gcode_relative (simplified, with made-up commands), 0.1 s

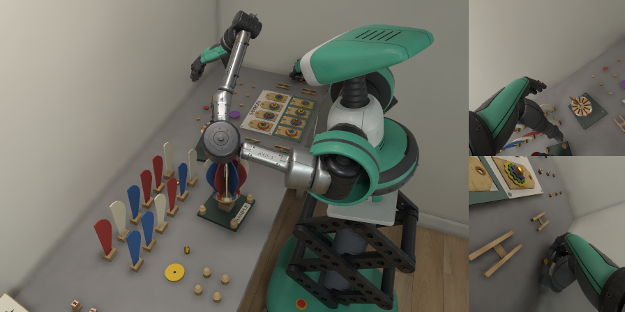R 357 -665 3, 8 -33 -94, 97 25 0, 10, tips 18 29 106, 17 65 108, 7 43 75, -10 40 66, -21 39 59. L 499 -16 343, 0 0 -100, -100 0 0, 96, tips 15 12 123, 21 -106 124, 4 -106 125, -13 -107 122, -28 -104 102. Base. Camera 60 935 975, 27 -69 -68, -93 -37 0

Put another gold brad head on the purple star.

T1 G91 G1 X0.1 Y-0.2 Z-1.8 A0.0 B0.0 C0.0 S3.6
T1 M100 (thumb) 0.0 2.0 0.0
T1 M100 (index) 1.0 -2.0 0.0
